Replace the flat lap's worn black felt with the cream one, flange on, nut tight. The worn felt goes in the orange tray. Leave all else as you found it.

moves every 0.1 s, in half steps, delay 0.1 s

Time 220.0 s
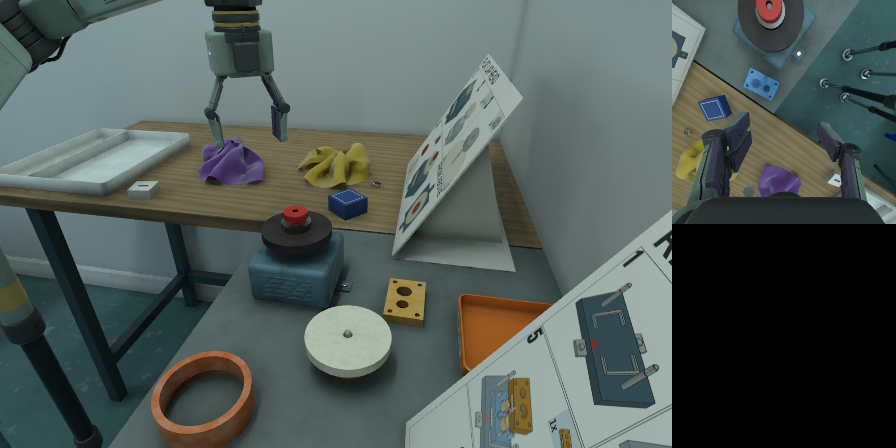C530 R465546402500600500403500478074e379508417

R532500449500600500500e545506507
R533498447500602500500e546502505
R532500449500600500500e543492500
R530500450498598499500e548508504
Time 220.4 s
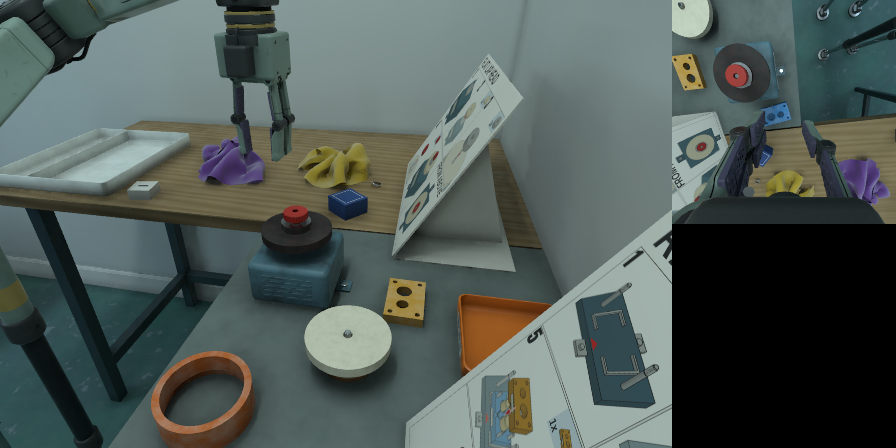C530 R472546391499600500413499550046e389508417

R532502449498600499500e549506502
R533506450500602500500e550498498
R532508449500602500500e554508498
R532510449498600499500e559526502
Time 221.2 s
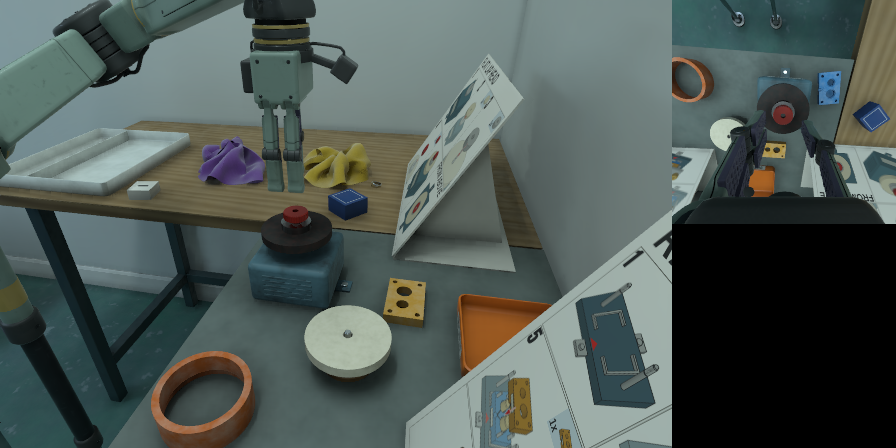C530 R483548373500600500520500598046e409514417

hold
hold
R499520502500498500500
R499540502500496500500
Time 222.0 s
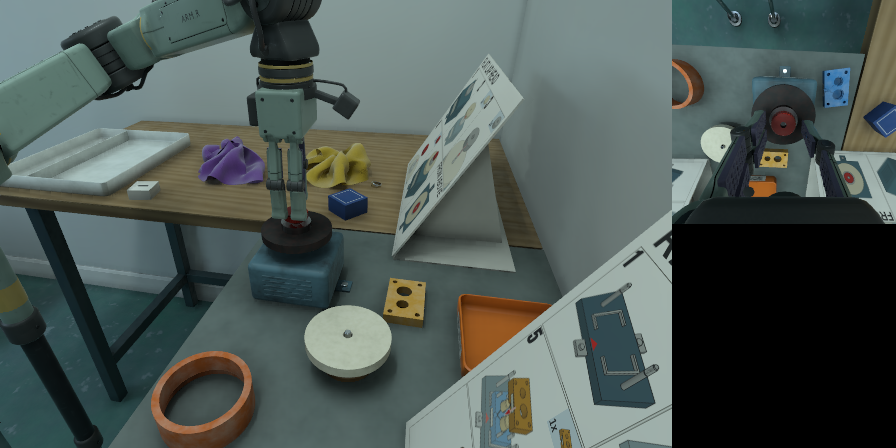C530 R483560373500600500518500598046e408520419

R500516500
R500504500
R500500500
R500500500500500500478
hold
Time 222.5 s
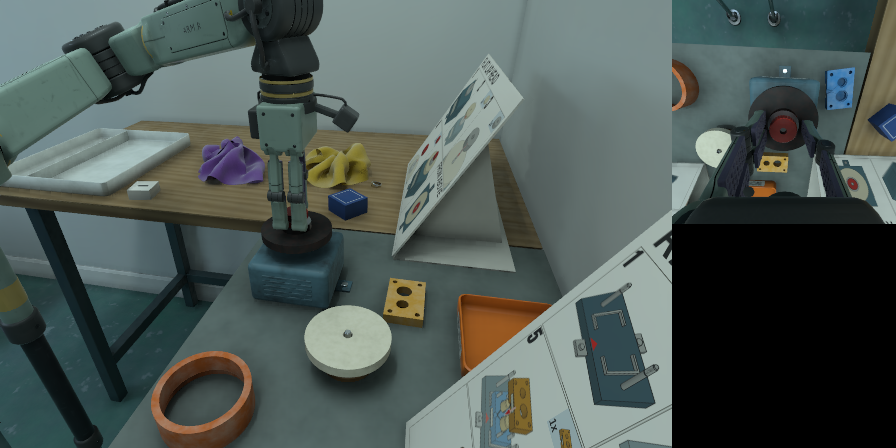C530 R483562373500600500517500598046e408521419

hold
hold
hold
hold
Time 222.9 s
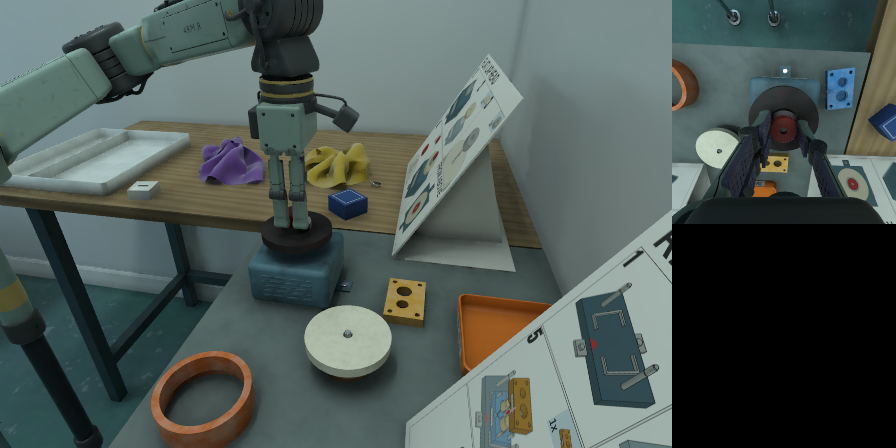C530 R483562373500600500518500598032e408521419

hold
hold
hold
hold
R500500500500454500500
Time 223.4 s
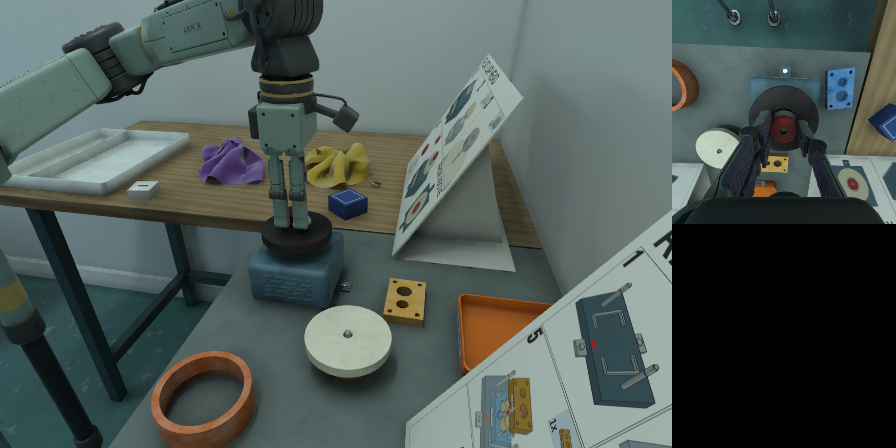C530 R483562373500600500518500598032e408521419

R500500500500408500500e491472496
R500500500500390500500e485460493
R500500500500390500500
R502500501500390500500e487458490
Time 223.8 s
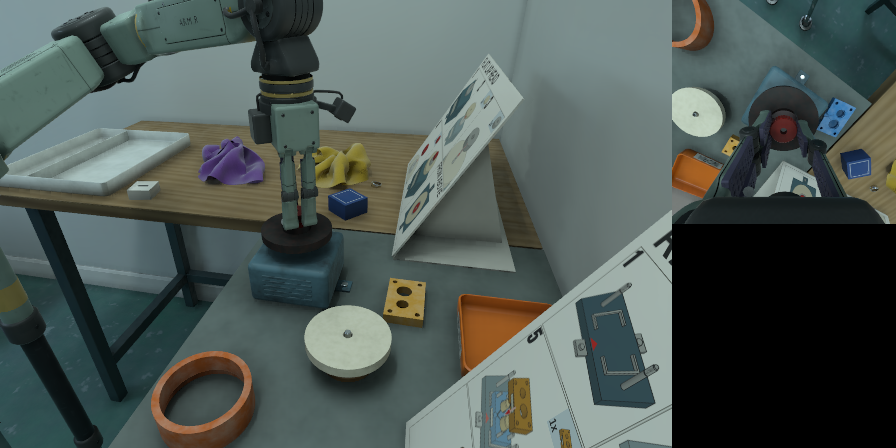C530 R483562373500600500447500585032e406514418

R502500501500388500500
R502500501501386498500e487456487
R502500501501386498500e496484495
R502500501500386500500
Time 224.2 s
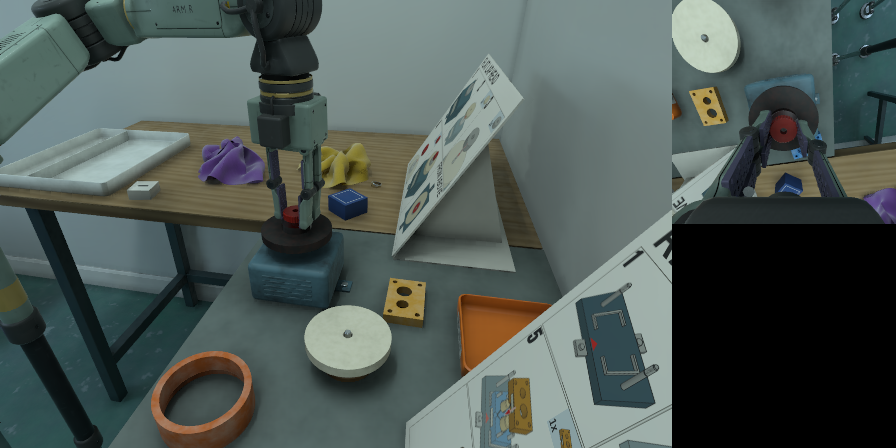C530 R483562373500600500401500517032e404507416

R502500501500390500500e498496499
R502500501500388500500e500494497
R502500501502388501500e502504501
R500500503502390501500e502502501
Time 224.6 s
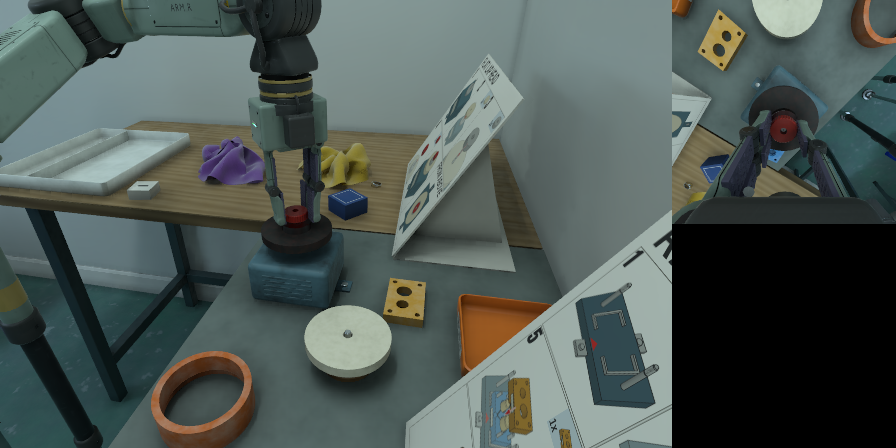C530 R483562373500600500420500440032e403506416

R500500503500386500500e502504501
R500500503500388500500e500500500
R500500503500390500500e502504501
R500500503500386500500e500500500
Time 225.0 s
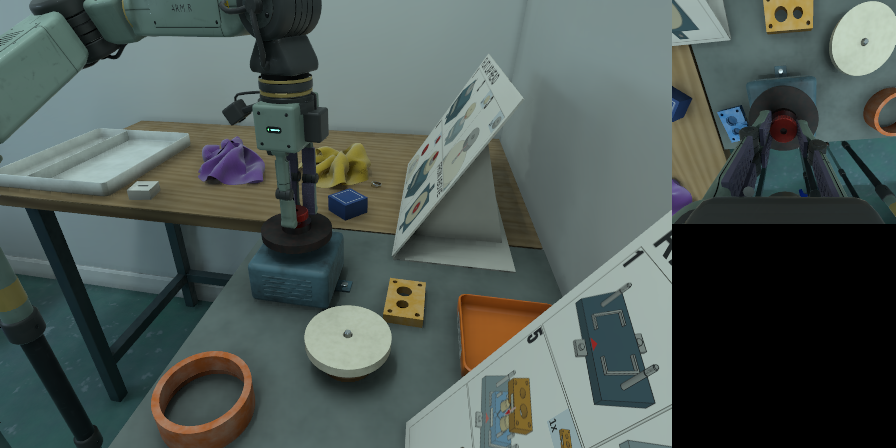C530 R483562373500600500491500400032e403507416

R500500503500388500500e502504501
R500500503500390500500e500502500
R500500503500386500500
R500500503500386500500e497500500
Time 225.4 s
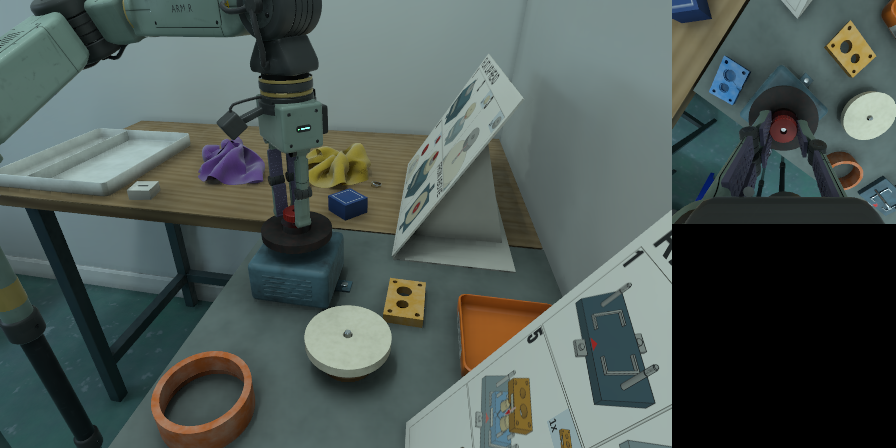C530 R483562373500600500567500426032e403505416

R499500502500388500500e499504502
R499500502500388500500e500508503
R499500502500388500500e500500500
R499500502500388500500e502504501
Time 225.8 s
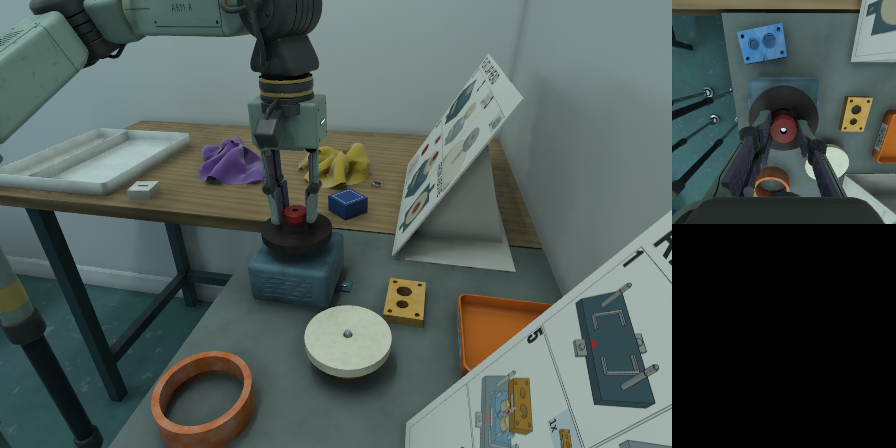C530 R483562373500600500600500499032e404506416

R499500502500396500510
R499500502500434500508
R499500502500474500500
hold
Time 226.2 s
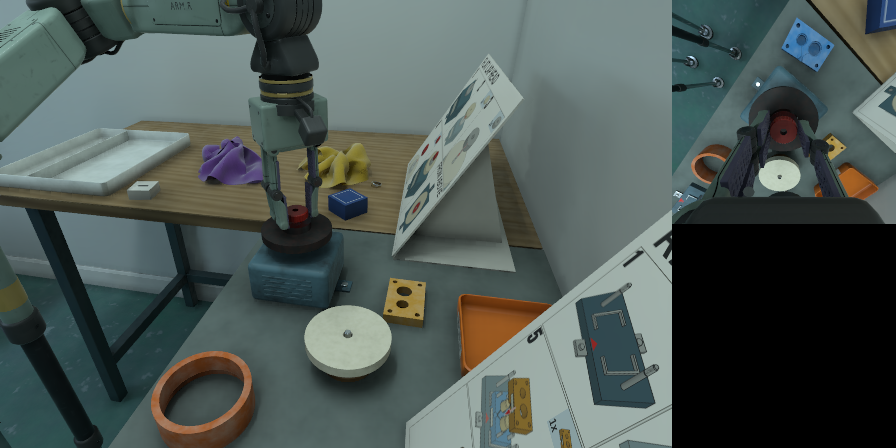C530 R483562373500600500588500548040e403505415

hold
hold
R501500498500546500500
R501500498500592500500
R500500500500610500500e510542513
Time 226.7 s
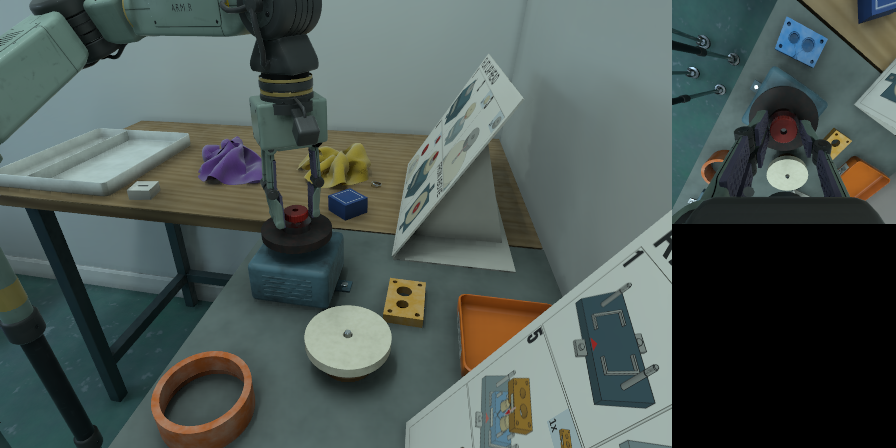C530 R483562373500600500599500517040e404509417

R500500500500612500500
R500500500500612500500e511538508
R500502500500610500500e509526504
R500500500500610500500e503502500
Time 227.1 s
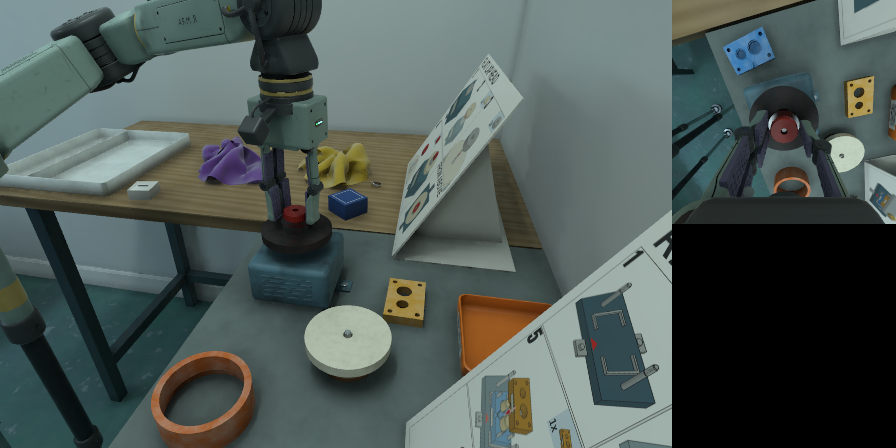C530 R483562373500600500579499439040e406517419

R500500500502612501500e504504501
R500500500502614501500e503500500
R500500500500614500500e500500500
R500500500500614500500e499502502
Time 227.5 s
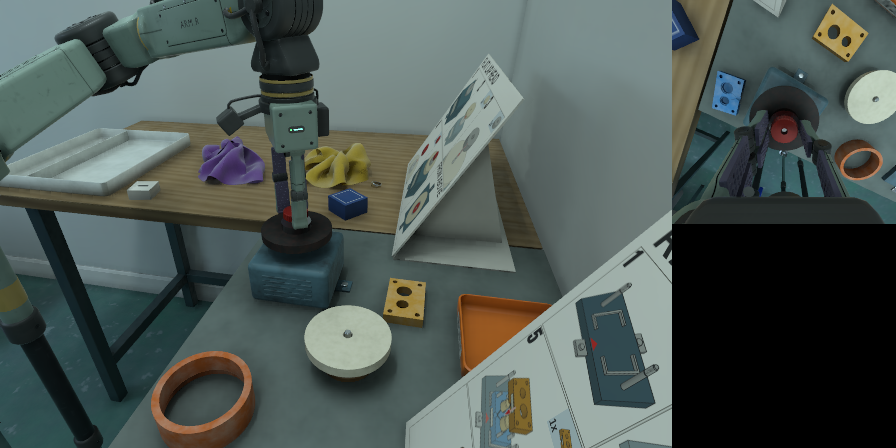C530 R483562373500600500509500400040e407517419

R500500500500612500500e498494499
R500500500500612500500e500502500
R500500500500612500500e496492499
R500500500500612500500e500500500
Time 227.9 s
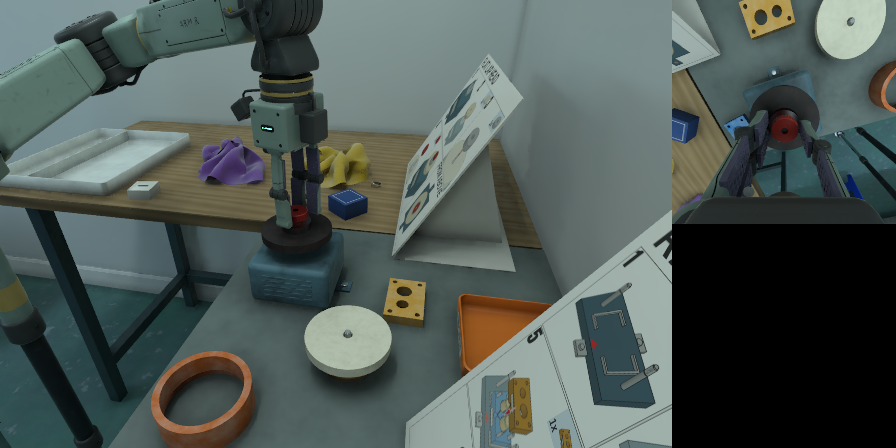C530 R483562373500600500432500426040e406516419

R499500502500612500500e497498500
R500500500500612500500e500500500
R500500500500614500500e504508501
R500500500500610500500e500500500
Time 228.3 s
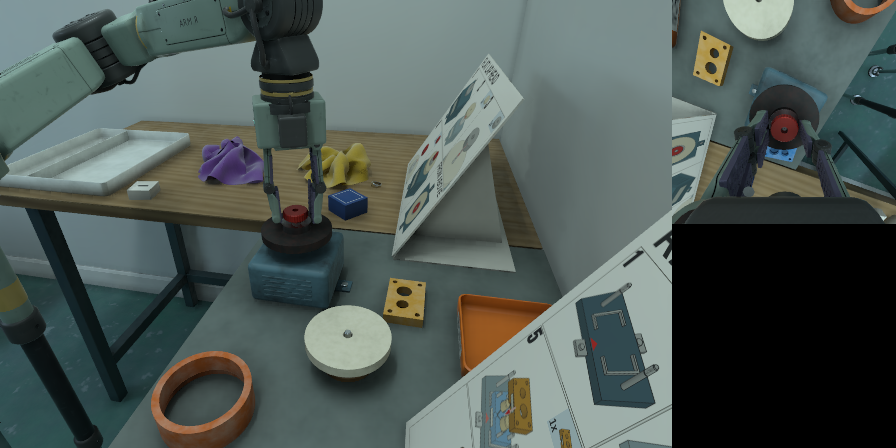C530 R483562373500600500400500500040e407517419

R500500500500612500500e500500500
R500500500500612500500e501496498
R500500500500614500500e500500500
R500500500500614500500e500500500
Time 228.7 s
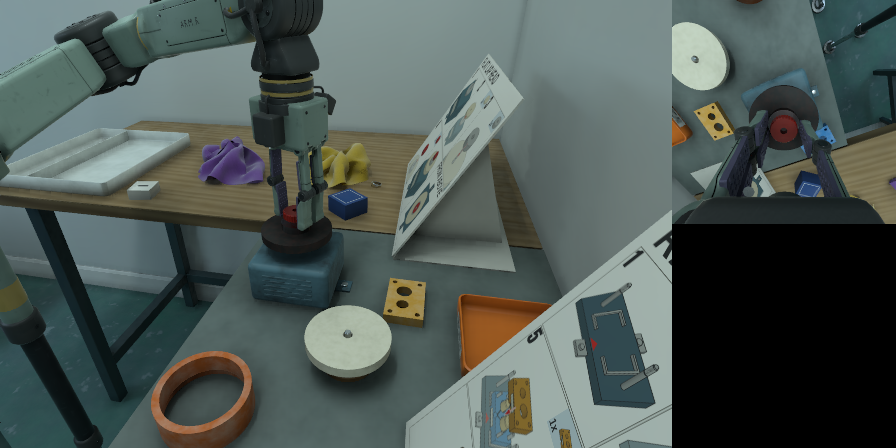C530 R483562373500600500432500574040e407517419

R500500500500612500500e497496500
R500500500500612500500e502506501
R500500500500602500483
R500500500500562500500e505520504
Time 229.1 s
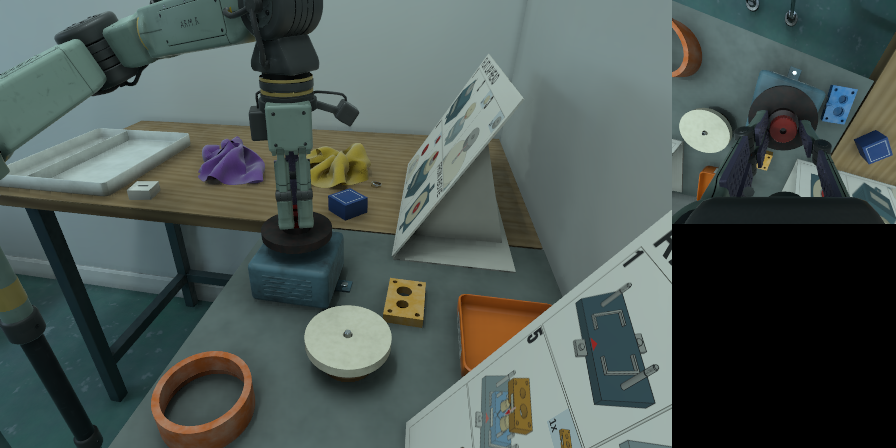C530 R483562373500600500506500600039e407519419

R500500500500516500500
R500500500500456500500e494484498
R500500500500410500500e489468494
R500500500500392500500
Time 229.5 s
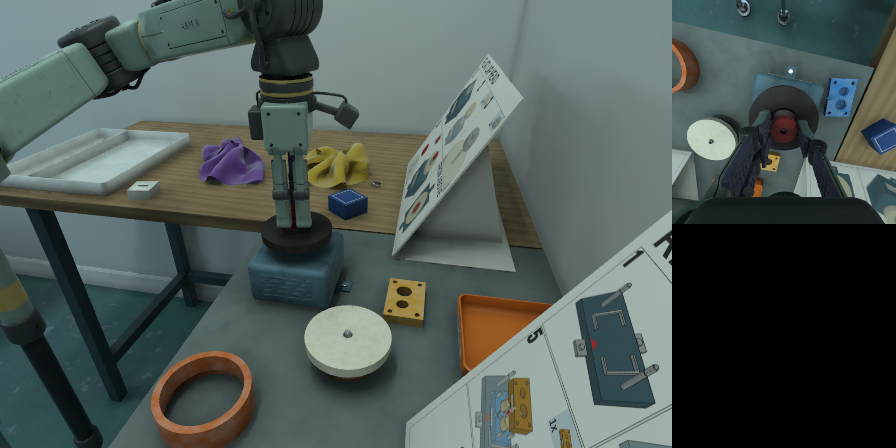C530 R483562373500600500483500599032e406516419

R500500500500388500500e487458490
R500500500500388500500
R500500500500390500500e490456487
R500500500500388500500e493474492
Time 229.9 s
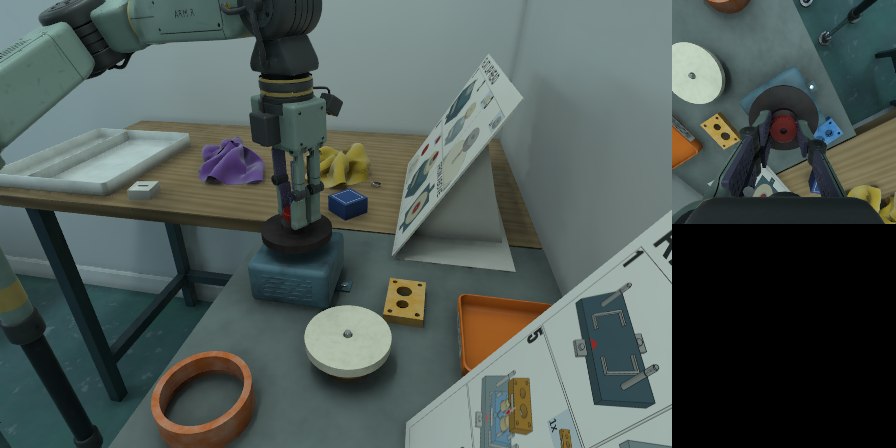C530 R483562373500600500416500554032e404508417

R502500501500388500500e498490496
R502500501500386500500e503502500
R502500501500390500500e500500500
R502498501500390500500
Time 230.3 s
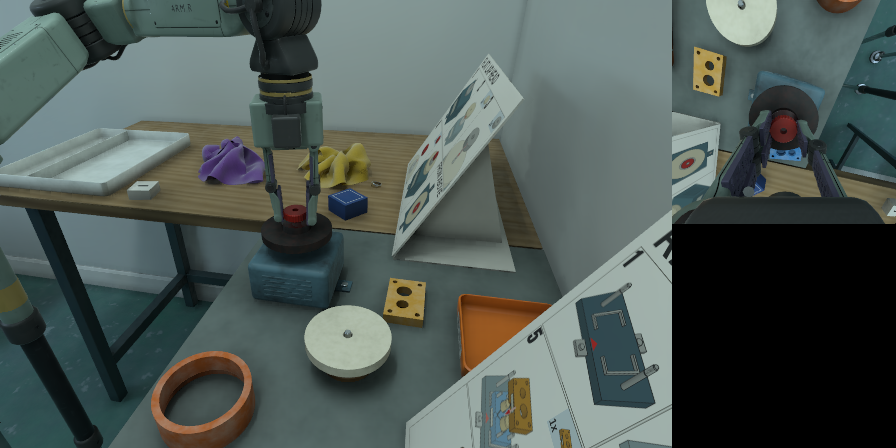C530 R483562373500600500403500475032e403507416

R502498501500390500500e501498498
R502498501500390500500e502504501
R502498501500390500500e503506502
R502498501500390500500e503500500
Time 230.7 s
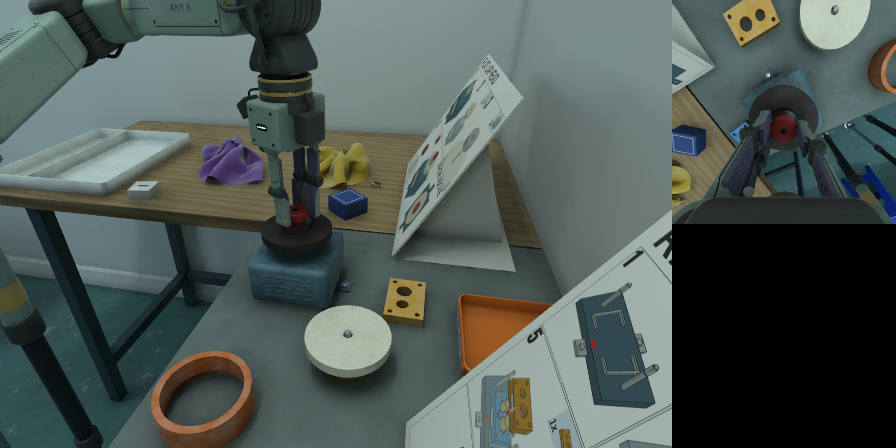C530 R483562373500600500452500412032e403506416

R500498503500388500500e502504501
R500498503500388500500e500500500
R500498503500388500500e502504501
R500498503500388500500
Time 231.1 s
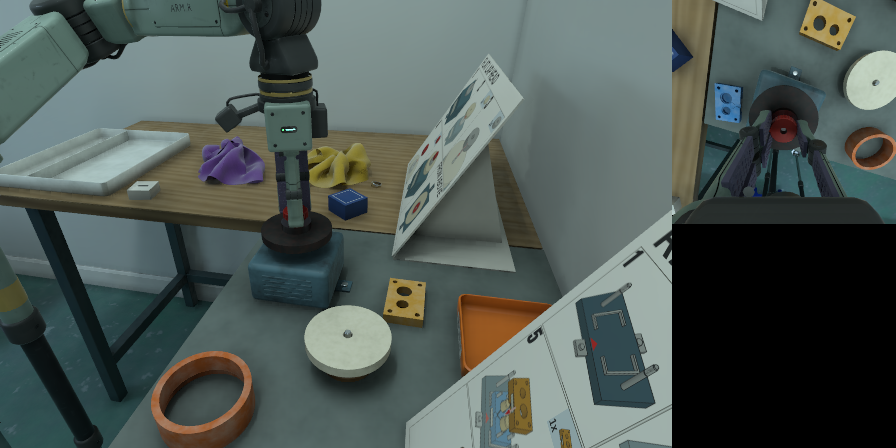C530 R483562373500600500532500405032e404507416

R500498503500388500500e500500500
R500498503500386500500
R500498503500386500500e500506503
R500498503500390500500
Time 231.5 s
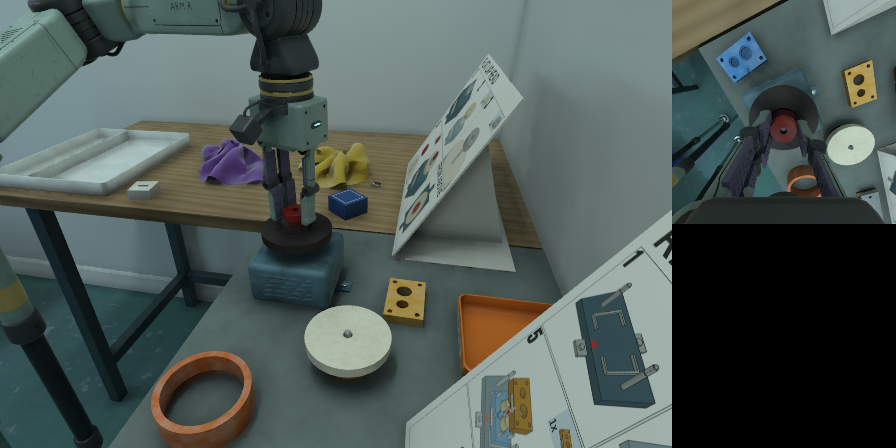C530 R483562373500600500592500460032e404506416

R500498503500390500500e500508503
R499498502500386500500
R499498502500396500510
R499498502500436500508
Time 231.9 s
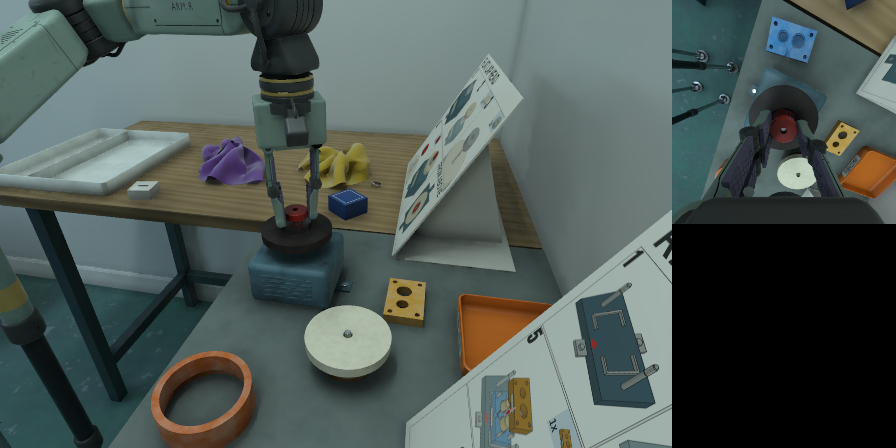C530 R483562373500600500592500538032e403504415

hold
R500498500500496500500
hold
R500502500
hold
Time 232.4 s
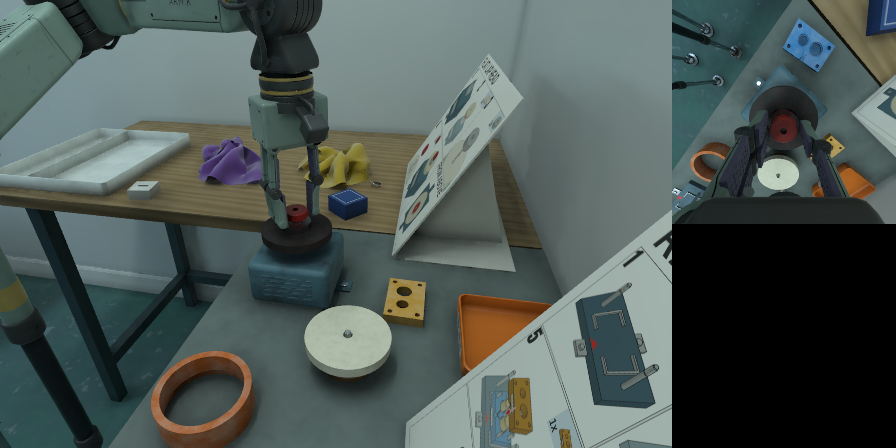C530 R483562373500600500588500548040e403503415

hold
hold
R500500500500546500500
R500500500500592500500
R500500500500612500500e512544514
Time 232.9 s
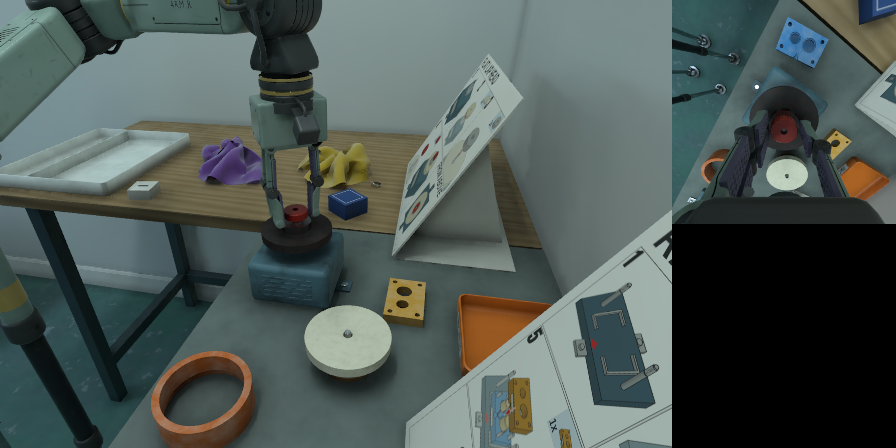C530 R483562373500600500599500517040e404508416

R500500500500612500500
R500500500500612500500e510538510
R501500498500612500500
R500500500500614500500e506514502
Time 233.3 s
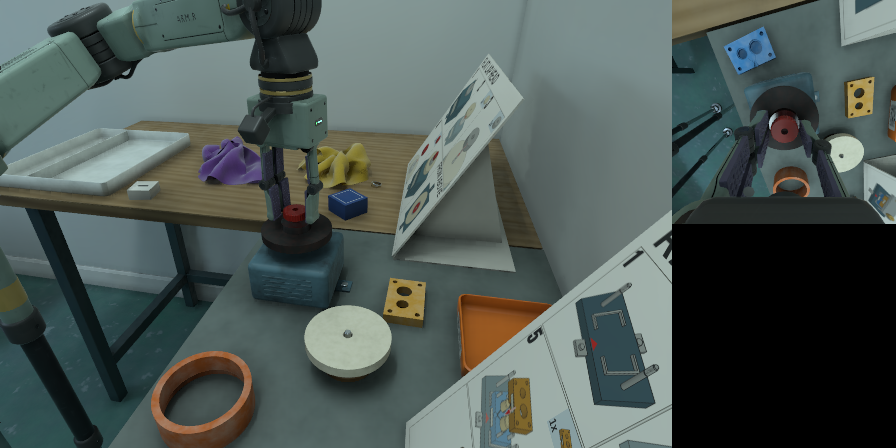C530 R483562373500600500579500438040e406516419

R500500500500610500500e497498500
R500500500500612500500e500500500
R500500500500610500500e501496498
R500500500500612500500e503502500
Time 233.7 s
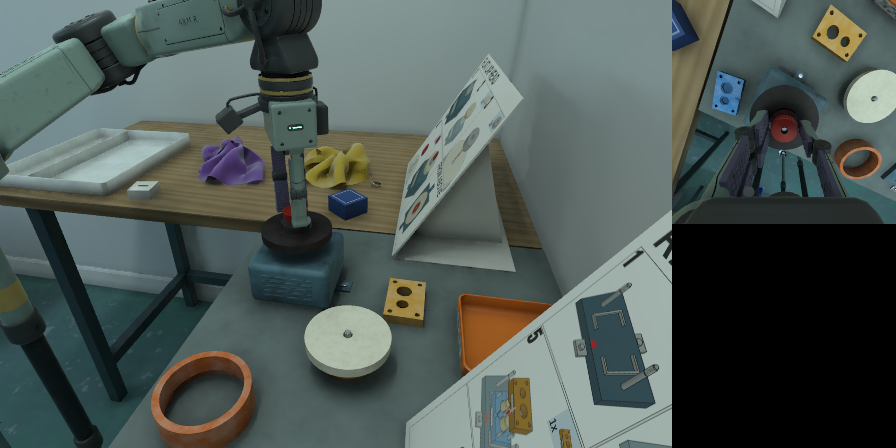C530 R483562373500600499508499400040e406516419

R500500500500610500500e498494499
R500500500500610500500e500500500
R500500500501612498500e502506501
R500500500500614500500e500498500
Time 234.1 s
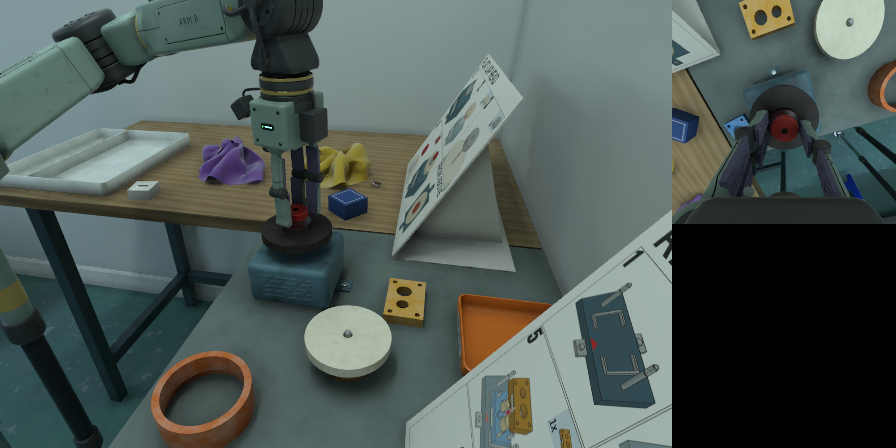C530 R483562373500600500432500426040e406517419

R500500500500612500500e506504499
R500500500500612500500e498494499
R500500500500612500500e500500500
R499500502501614498500e498496499
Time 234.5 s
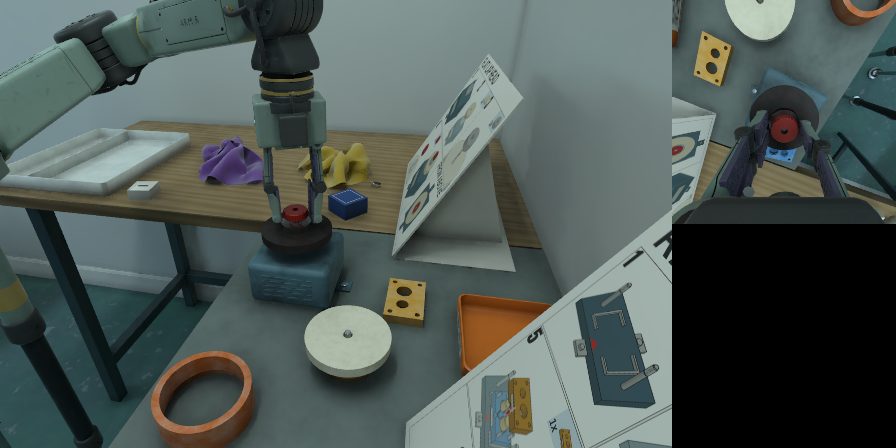C530 R483562373500600500400500500040e406516419

R500500500500612500500e500500500
R500500500500610500500e503502500
R500500500500612500500e498496499
R500500500500614500500e499502502
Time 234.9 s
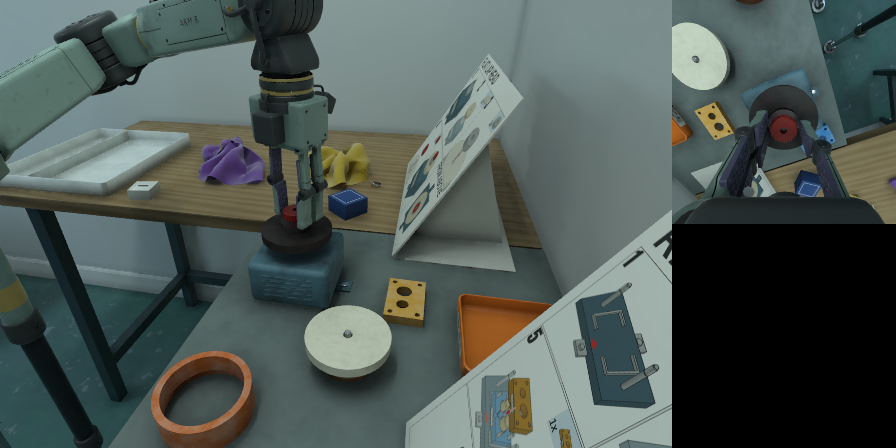C530 R483562373500600500432500573040e406516419

R500500500500612500500e498494499
R500500500500610500500e500500500
R500500500500604500483
R500500500500564500500e505518504
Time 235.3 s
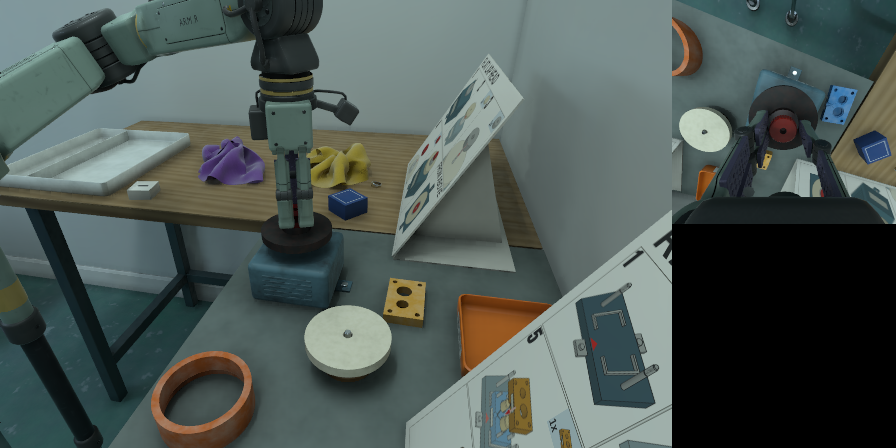C530 R483562373500600500506500600039e407518419

R502500501500512500500
R500500500500456500500
R500500500500412500500e489468494
R500500500500390500500
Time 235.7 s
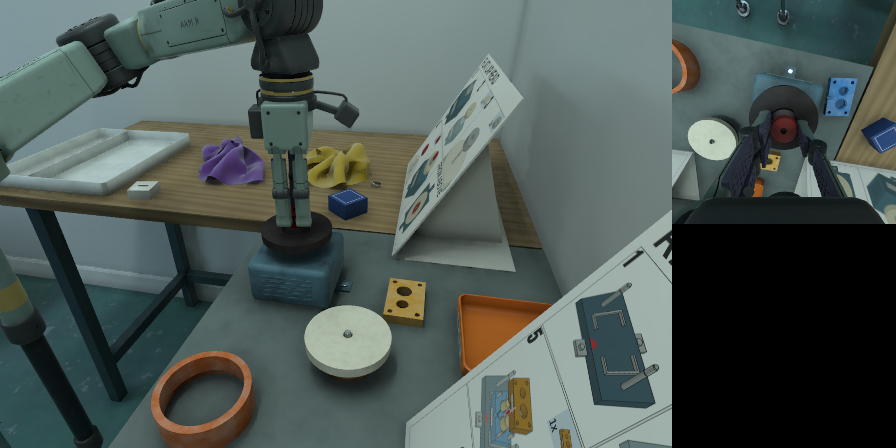C530 R483562373500600500484500599032e406515418

R500500500500386500500e486454489
R500500500500390500500
R500500500500390500500e490458487
R500500500500390500500e496484495
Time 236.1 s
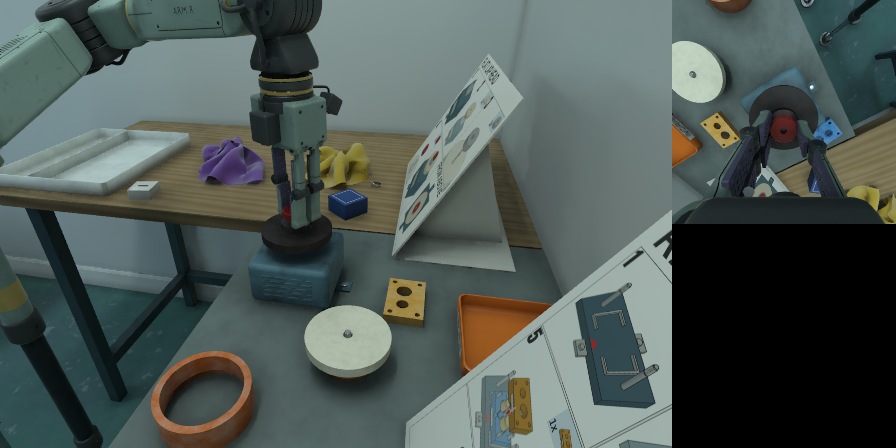C530 R483562373500600500416500555032e404507416

R500500500500388500500
R502500501500390500500e502506501
R502500501500390500500
R502498501500388500500e503508502
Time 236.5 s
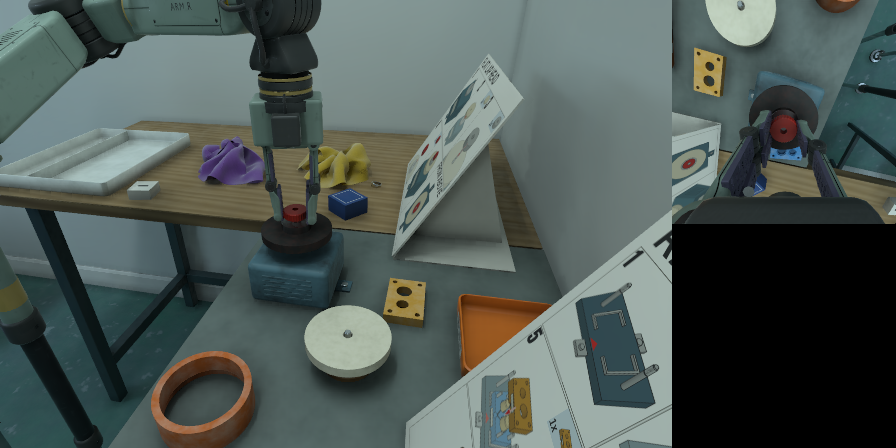C530 R483562373500600500403500475032e403506416

R502500501500390500500
R502498501500388500500e503506502
R502498501500388500500
R502498501500388500500e504506501
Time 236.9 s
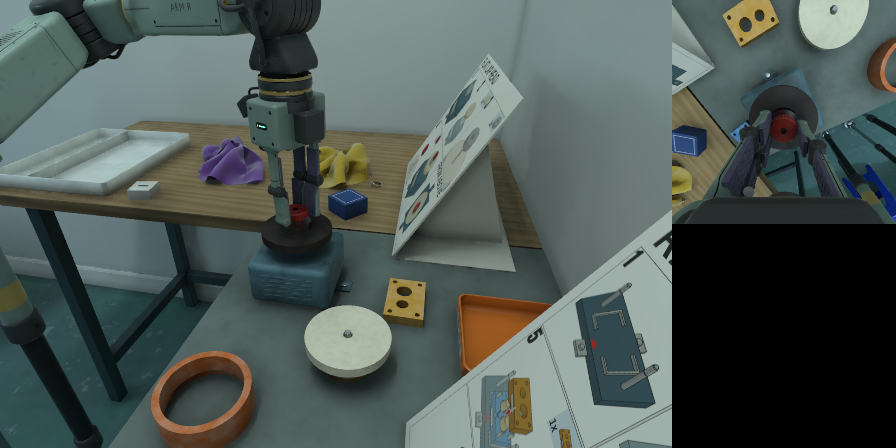C530 R483562373500600500452500413032e403506416

R502498501500386500500
R500498503500386500500e500500500
R500498503500390500500e501498498
R500498503500386500500e502504501
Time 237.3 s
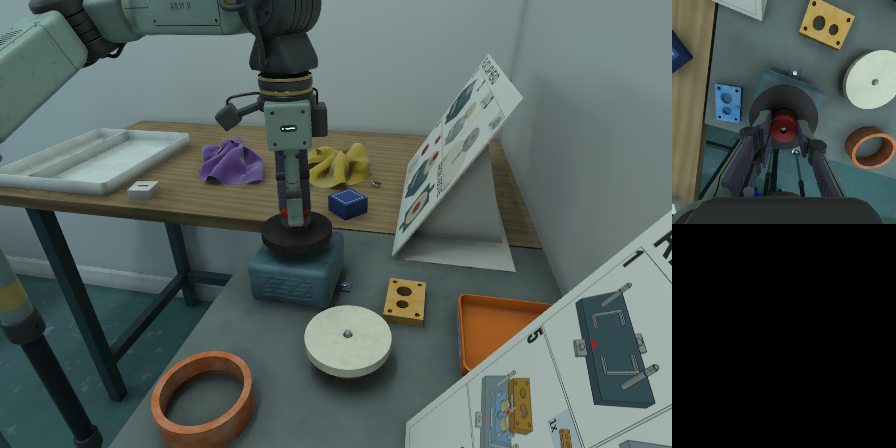C530 R483562373500600500531500405032e403506416

R500498503500386500500e501498498
R500498503500390500500e500502500
R500498503500390500500e497500500
R500498503500390500500e499502502
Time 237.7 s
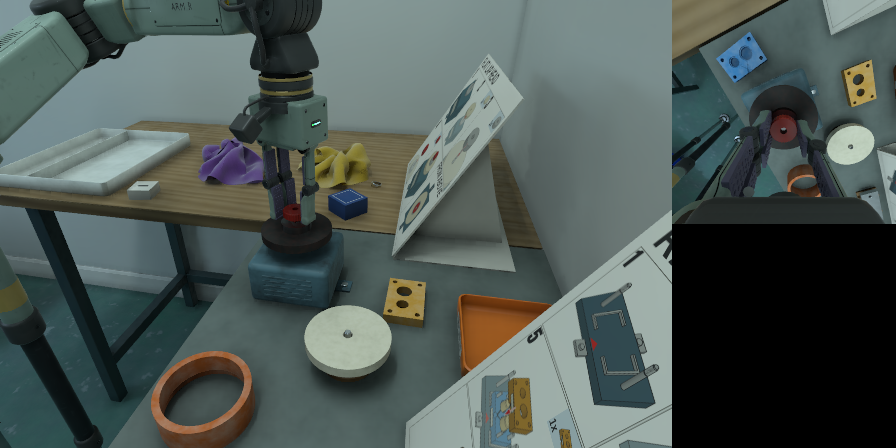C530 R483561373500600500591500459032e404506416

R500498503500388500500e497498500
R499498502500388500500
R499498502500396500510e498496499
R499498502500432500508
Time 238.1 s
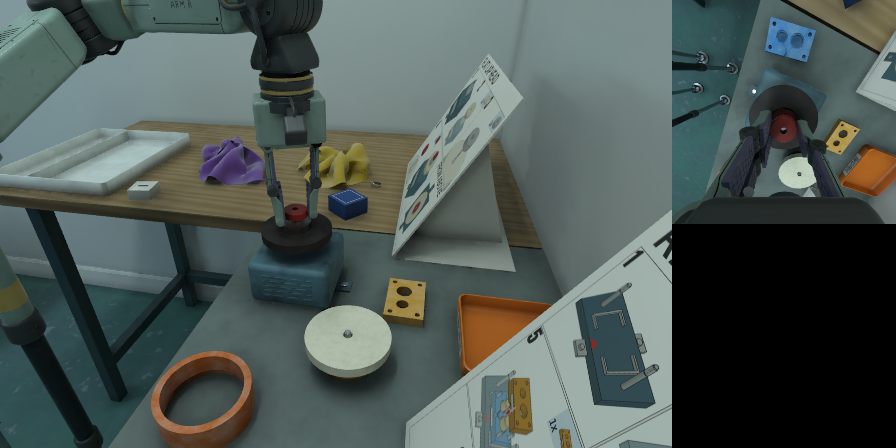C530 R483561373500600500593500538032e403505416

Re499510504
hold
R500502500500500500500
hold
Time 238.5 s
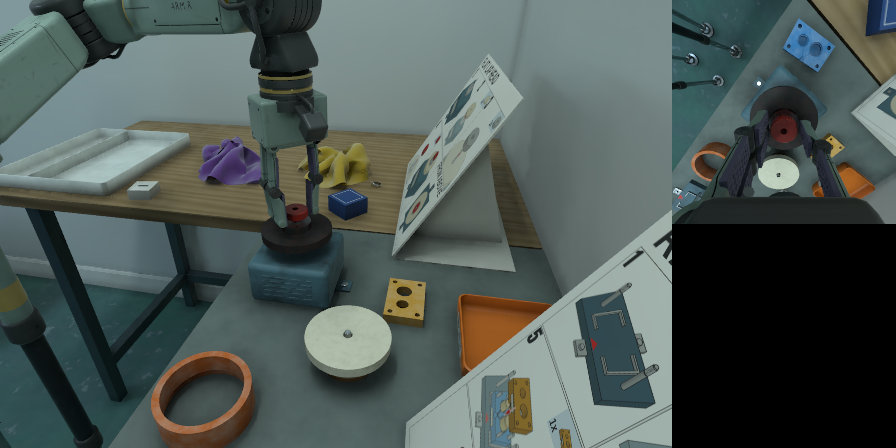C530 R483561373500600500588500548040e403506416

R500500500
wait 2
R500500500500546500500
R500500500500592500500
R500500500500612500500e512542511
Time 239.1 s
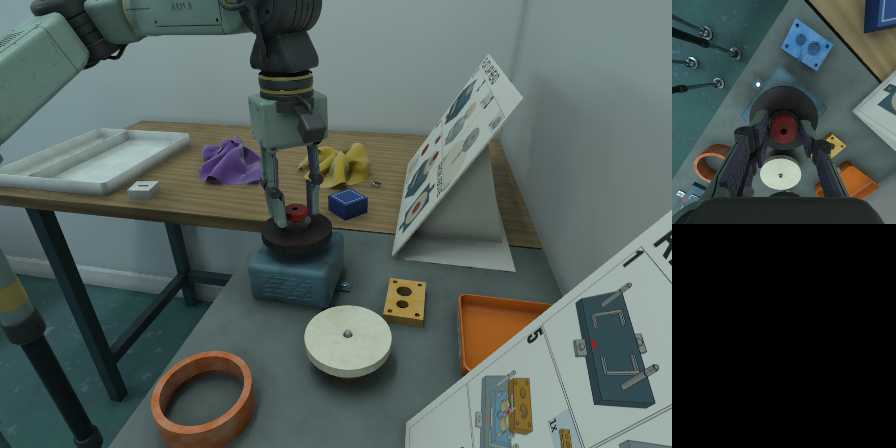C530 R483561373500600500596500527040e405511417

R500500500500612500500
R500500500500612500500e512534507
R501502498500612500500e504506501
R500502500500612500500e503502500
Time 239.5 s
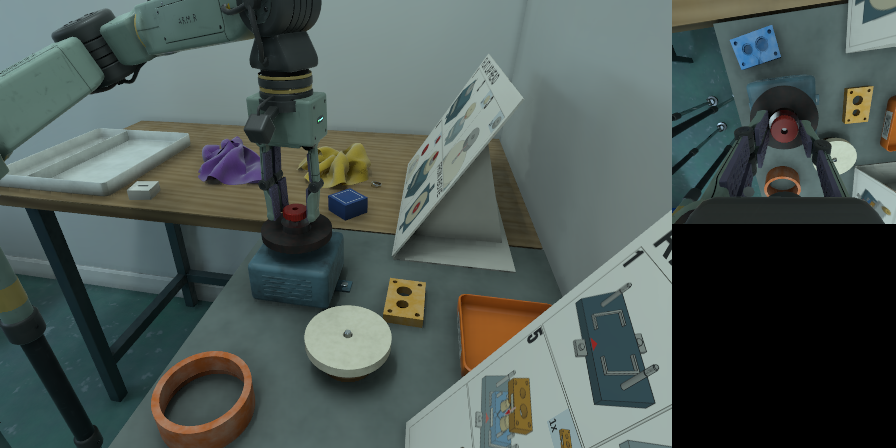C530 R483561373500600500585500447040e406516419

R500500500500610500500e501496498
R500500500500612500500e501496498
R500500500500610500500e503502500
R500500500500612500500e498494499
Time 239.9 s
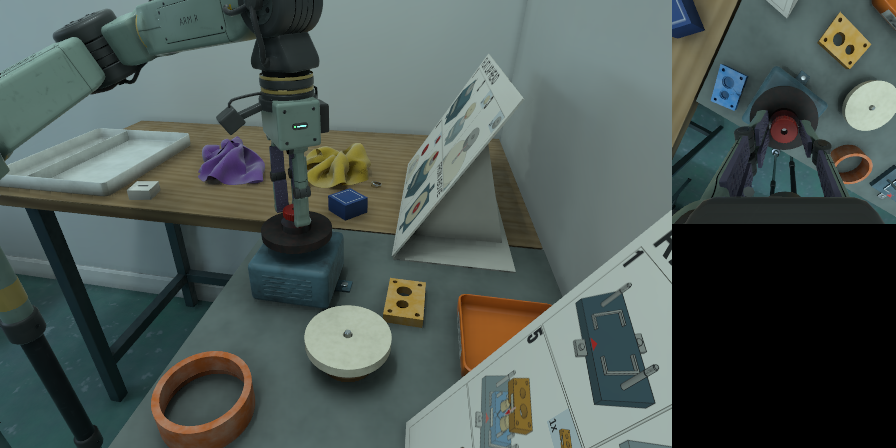C530 R483561373500600500519500402040e407517419

R500500500501612498500e503504500
R499498502501614498500e498496499
R500500500500612500500e500500500
R500500500500612500500e498494499
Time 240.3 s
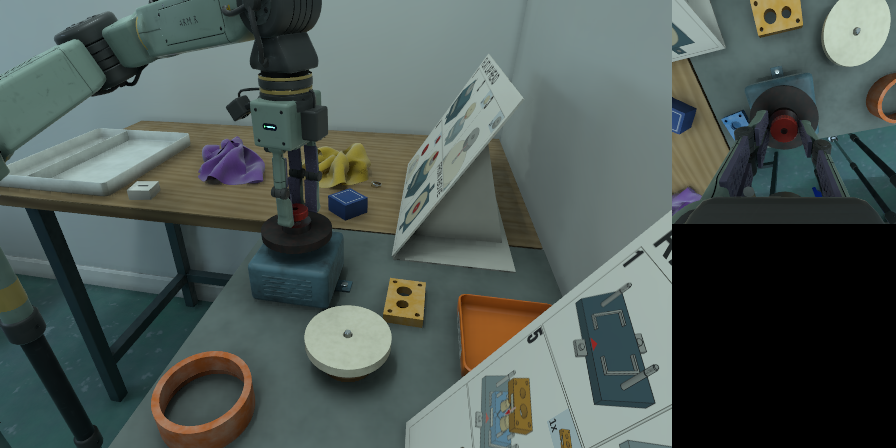C530 R483561373500600500440500420040e406516419

R500500500500612500500e497498500
R499500502500612500500e503504500
R500500500500612500500e500500500
R500500500500612500500e503502500
